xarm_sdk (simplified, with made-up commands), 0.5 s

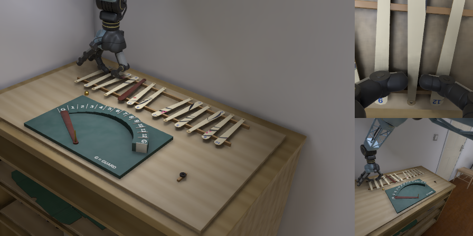R 887 204 807, -1 3 -100, -7 100 3, 15, tips 0 -20 158, 30 124 157, 0 17 160, -30 125 157. Camera -65 -796 1472, 69 49 -52, 61 -79 7
arm.set_servo_cartesian([887.4, 204.4, 807.4, 178.3, -0.6, -175.8])
arm.set_gripper_position(81)
arm.move_thumb(0.0, -20.4, 157.7)
arm.move_index(30.3, 124.2, 157.1)
arm.move_middle(0.0, 17.5, 159.6)
arm.move_ring(-30.3, 124.7, 156.8)

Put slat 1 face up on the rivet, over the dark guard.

arm.set_servo_cartesian([887.7, 204.7, 803.7, 176.1, -0.3, -175.8])
arm.set_gripper_position(7)
arm.move_thumb(0.0, -13.1, 157.6)
arm.move_index(30.3, 124.4, 156.8)
arm.move_middle(0.0, 9.8, 159.7)
arm.move_ring(-30.3, 124.9, 156.6)
